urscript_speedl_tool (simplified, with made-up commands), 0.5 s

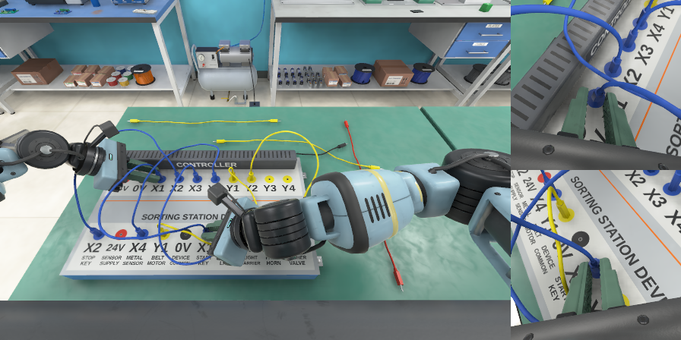R -97 443 187, -65 71 26, 33 -4 94, 11. L -262 439 340, 61 73 29, 35 8 -93, 19. Base. Head 0 51. Camera 1359, 0 78 63, 100 0 0

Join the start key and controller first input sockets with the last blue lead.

right: speedl(in_tool([0.000, 0.000, 0.000, 0.00, 0.00, 0.00]), a=5)
right: rq_move(254)
left: speedl(in_tool([0.017, -0.002, -0.007, -0.05, -0.01, -0.04]), a=5)
left: rq_move(210)
set_base([0.000, 0.000, 0.000])
set_head([0.00, 0.00])
